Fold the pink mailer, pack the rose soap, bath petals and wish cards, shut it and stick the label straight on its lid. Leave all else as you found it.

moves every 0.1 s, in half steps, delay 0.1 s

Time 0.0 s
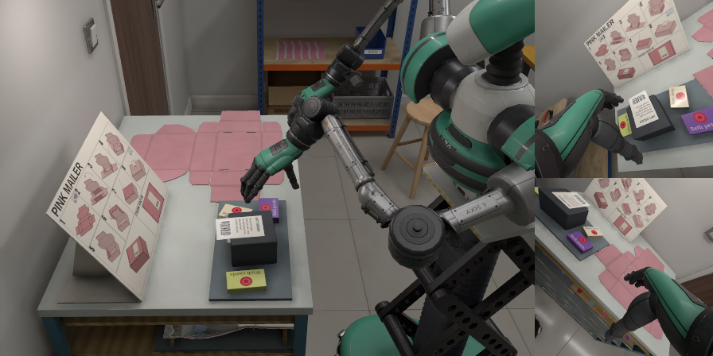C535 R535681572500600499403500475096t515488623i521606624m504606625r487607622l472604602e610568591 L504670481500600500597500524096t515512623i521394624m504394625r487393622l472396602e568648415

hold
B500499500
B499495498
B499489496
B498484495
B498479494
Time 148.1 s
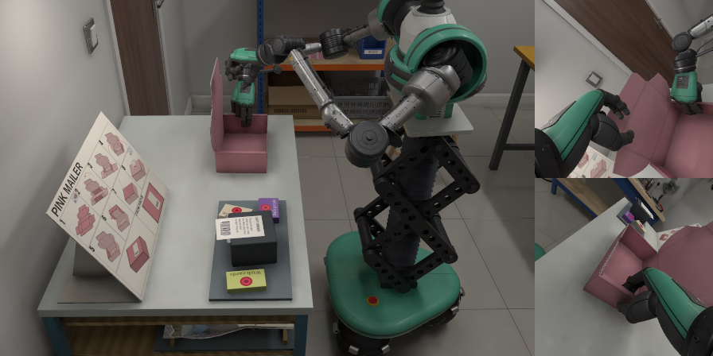C535 R483708626491599496496496400003t515539623i522557624m506558623r489544556l478542551e559663688 L480649585462592512570537439029t515475624i524431625m506431625r491460566l479461559e560655505

L480458524512466509500
L476464525512464509500
L470472526512464509500
L464482525510466510500
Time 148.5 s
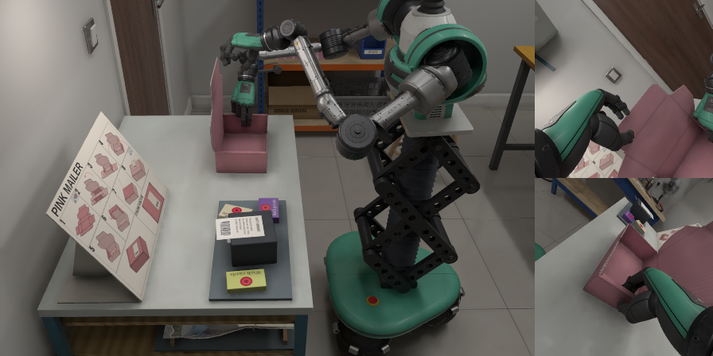C535 R483708626491599496496496400003t515539623i522557624m506558623r489544556l478542551e559663688 L476640590453588509580546462029t515475624i524431625m506431625r491460566l479461559e554655513

L457492525510466510500
L453498524512464509500
L449502525512464509500
L450504523510468509500
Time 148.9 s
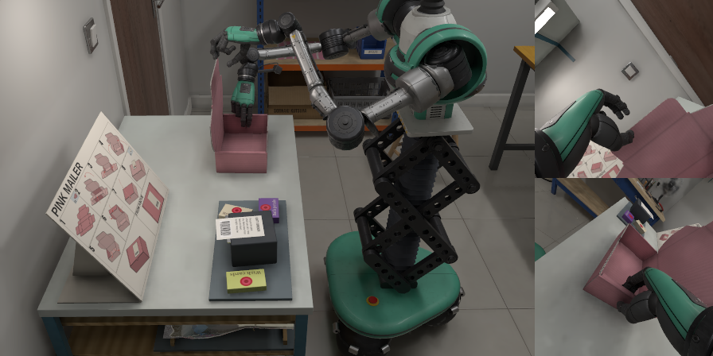C535 R483708626491599496496496400003t515539623i522557624m506558623r489544556l478542551e559663688 L467638596445584503583555490029t515475624i524431625m506431625r491460566l479461559e548655527

L465504517507480506500
L485504505502492502500
hold
hold
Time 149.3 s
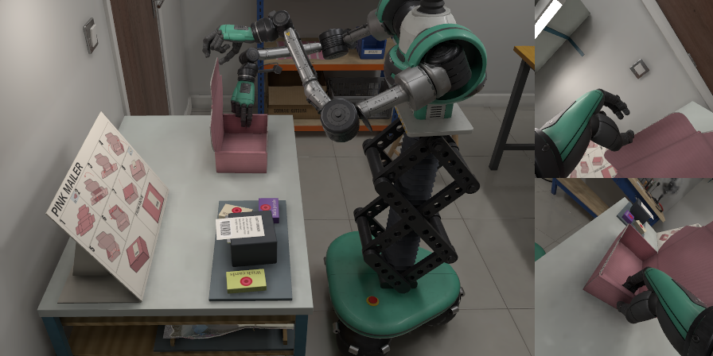C535 R483708626491599496496496400003t515539623i522557624m506558623r489544556l478542551e559663688 L463638598443582500582557499029t515475624i524431625m506431625r491460566l479461559e547655533

hold
hold
L492504498
hold
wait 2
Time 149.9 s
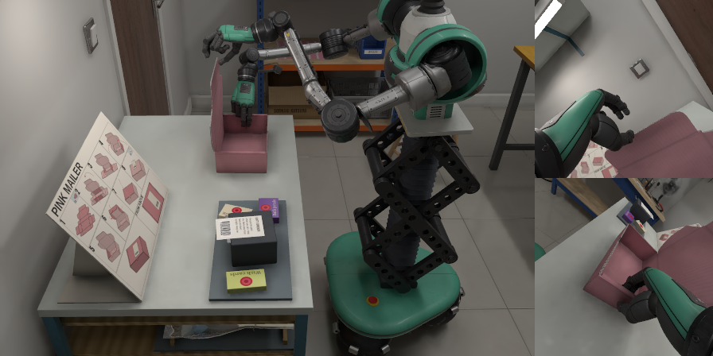C535 R483708626491599496496496400003t515539623i522557624m506558623r489544556l478542551e559663688 L463638598443582500582557499029t515475624i524431625m506431625r491460566l479461559e547655532

L494520499
L492538498
L492548498
L492546498
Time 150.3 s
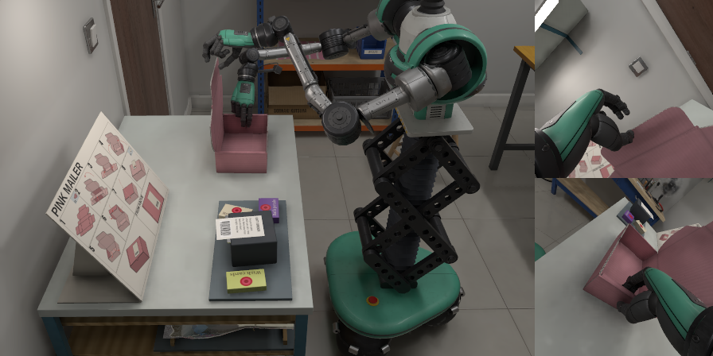C535 R483708626491599496496496400003t515539623i522557624m506558623r489544556l478542551e559663688 L462642598443582501582557499029t515475624i524431625m506431625r491460566l479461559e548657532

L492546498e510514490
L492544498
L492528498
L494514499
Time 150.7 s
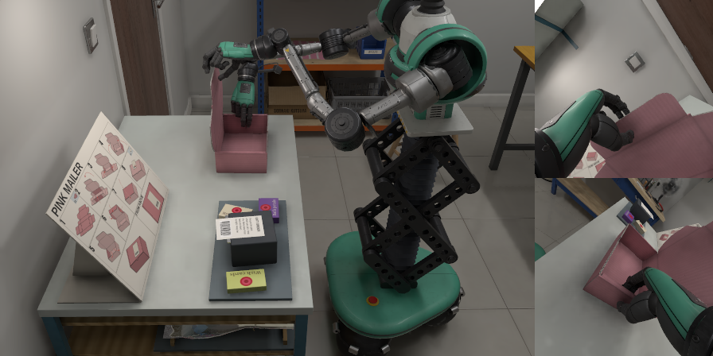C535 R483708626491599496496496400003t515539623i522557624m506558623r489544556l478542551e559663688 L462651598443582500582557499029t515475624i524431625m506431625r491460566l479461559e551660530

hold
L496502499t500498500i500502500m500503500
Lt500496500i500505500m500505500
hold
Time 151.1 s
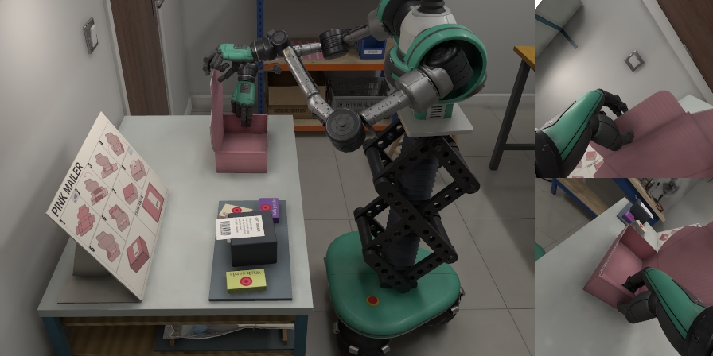C535 R483708626491599496496496400003t515539623i522557624m506558623r489544556l478542551e559663688 L462651598443582500582557499026t515474624i524432625m506433625r491460566l479461559e551660530

Lt500497500i500505500m500505500
Lt500497500i500505500m500505500
Lt500497500i500505500m500505500
Lt500497500i500505500m500505500
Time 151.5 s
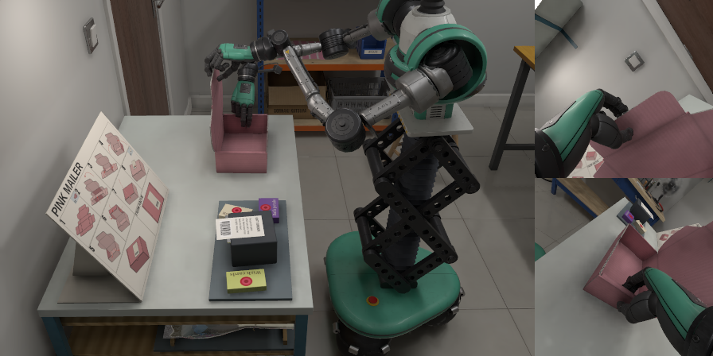C535 R483708626491599496496496400003t515539623i522557624m506558623r489544556l478542551e559663688 L462651598443582500582557499014t515470624i524440625m506440625r491460566l479461559e551660530

Lt500497500i500505500m500505500
Lt500497500i499505500m500505500
Lt500496500i499505500m500505500
Li500506500m500505500
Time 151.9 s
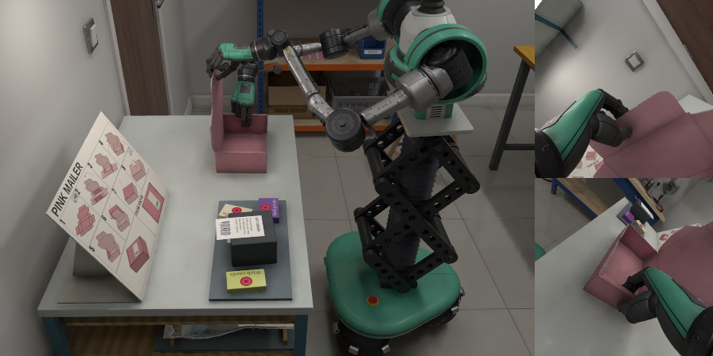C535 R483708626491599496496496400003t515539623i522557624m506558623r489544556l478542551e559663688 L462651598443582500582557499006t515466624i524445626m506446626r491460566l479461559e551660530

Lt500498499i500502499m500501499
Lt501493498i499504498m500502498r499500498l500500499
Lt501488496i498506497m500503497r500500497l501500497
Lt501488496r500500497
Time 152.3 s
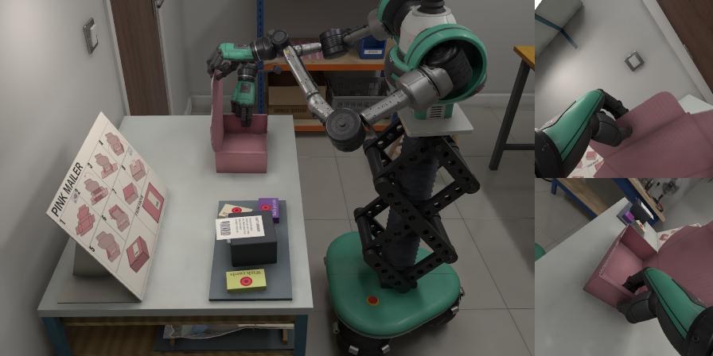C535 R483708626491599496496496400003t515539623i522557624m506558623r489544556l478542551e559663688 L462651598443582500582557499003t515466624i524447625m506448625r490460565l478461559e551660530

Lt501488496m500505498r500500497l501499497
Lr500500497
Li499505498r500500497l500500498
Lr500500497l500500498
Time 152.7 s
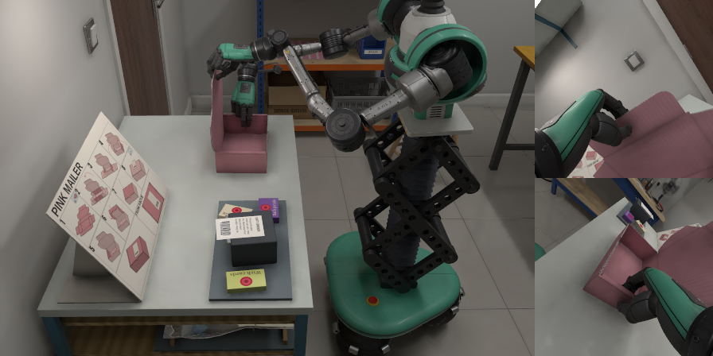C535 R483708626491599496496496400003t515539623i522557624m506558623r489544556l478542551e559663688 L462651598443582500582557499001t515465624i524448625m507449625r490460561l479460555e551660530

L494504499502500502500
L494506499501500515500i499504499r500499497l500499498
L496510499500500529500
L498514498500500535500
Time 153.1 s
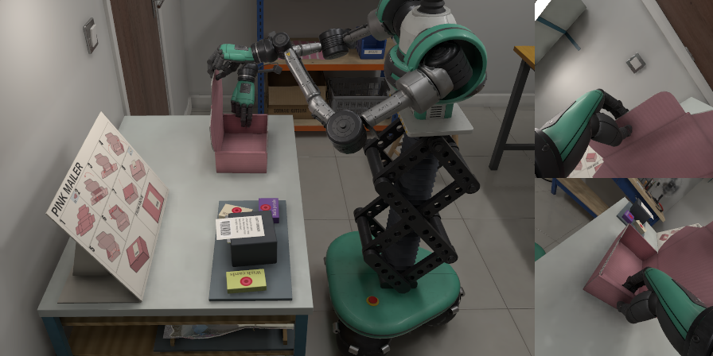C535 R483708626491599496496496400003t515539623i522557624m506558623r489544556l478542551e559663688 L462651598438578501578562499002t515465624i524447625m507449625r490459558l479459553e551661530

L500518498500500535500i498506498r499499499l500499499
L504524499500500535500
L511530498500500537500
L513534497498500536500t502490497i498510496r500498499e531530482
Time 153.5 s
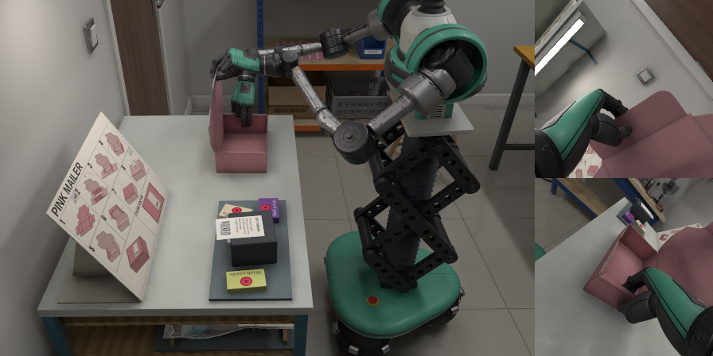C535 R483708626491599496496496400003t515539623i522557624m506558623r489544556l478542551e559663688 L463652598420560501560580500003t515464623i524443626m507448625r490458557l478458551e557667526

L513540497498500534500e530526484
L511546498498500534500e529524490
L506550499498500534500t501493498m499507496e525524498
L504550499500500535500t501495499i498509497m499509495e518520502
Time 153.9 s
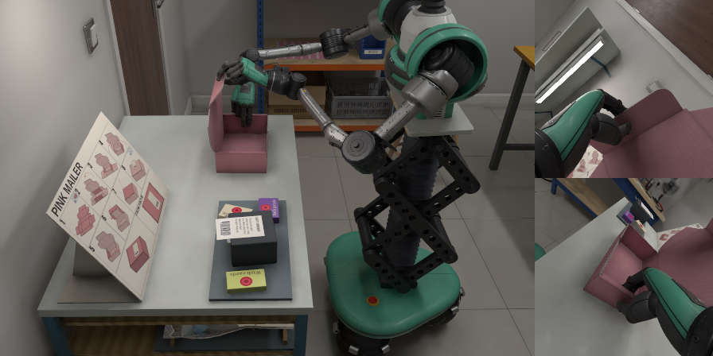C535 R483708626491599496496496400003t515539623i522557624m505558623r489544556l478542551e559663688 L467656598407538501538593500000t516460622i524446625m507446626r490457556l478458551e562673523

L502552498500500535500
L498554500500500535500
L496552499499500531500
L494538501499500520500
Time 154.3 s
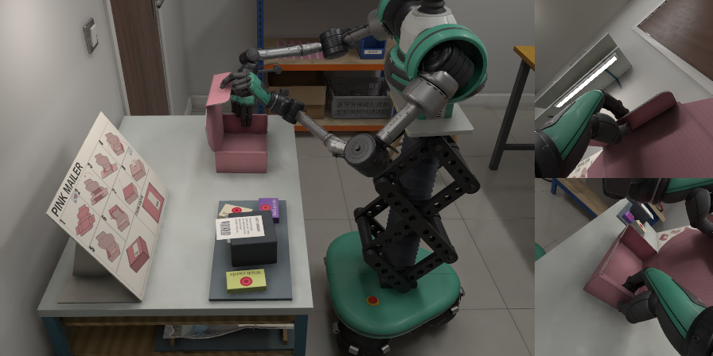C535 R483708626491599496496496400003t515539623i522557624m505558623r489544556l478542551e559663688 L469663598401513501513599500000t516461623i524447625m507447625r490457556l478458551e565676525

Li498506498
hold
hold
R500528498t504527487i499488495m500489495 L498494498500500484500t500496499i500503499m499504498
